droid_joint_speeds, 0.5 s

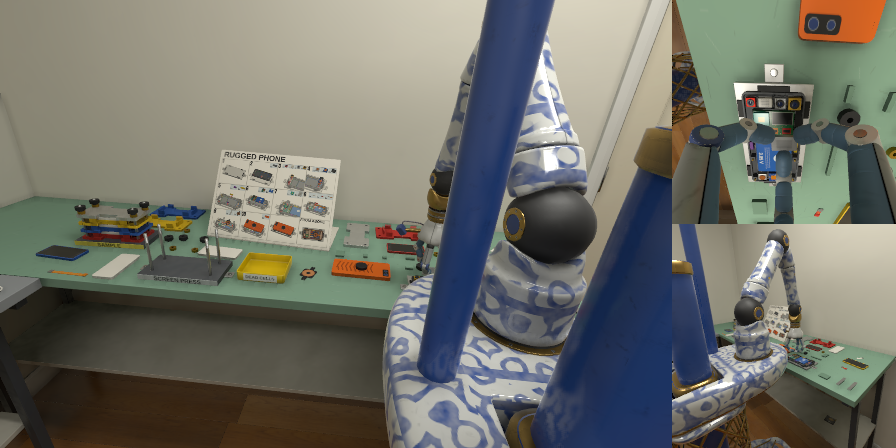R joints -11 30 1 134 -4 16 45, 379 67 52, 0 -1 -100, 88 -47 1, 23, tips 0 -19 133, 17 10 133, -17 10 132. Torso joints 589. Base. Camera -400 273 504, 92 6 -40, 9 -100 5

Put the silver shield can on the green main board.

[-0.05, 0.12, -0.02, -0.03, 0.02, -0.10, 0.06, 0.94, 0.000, 0.000, 0.000, 0.000, 0.000, 0.000, 0.000, 0.000, 0.000, 0.000, 0.000, 0.000, 0.000]
